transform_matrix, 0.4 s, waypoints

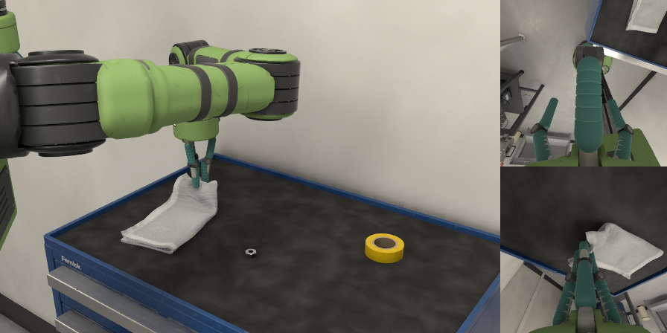R 513 -363 1015, 0 0 -100, -90 -43 0, 8. L 409 -61 1207, 0 0 -100, 0 -100 0, 102. Camera -570 -331 1517, 91 -11 -41, -13 -99 -2
right matrix: 0.429 -0.903 -0.003 0.513 -0.903 -0.429 -0.002 -0.363 0.000 0.003 -1.000 1.015; gripper: 0.008
left matrix: 1.000 0.000 -0.001 0.409 0.000 -1.000 0.000 -0.061 -0.001 0.000 -1.000 1.207; gripper: 0.102

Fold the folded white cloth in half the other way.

right matrix: 0.421 -0.900 0.116 0.447 -0.899 -0.431 -0.083 -0.325 0.125 -0.070 -0.990 1.045; gripper: 0.005
left matrix: 1.000 0.000 0.001 0.409 0.000 -1.000 0.000 -0.061 0.001 0.000 -1.000 1.207
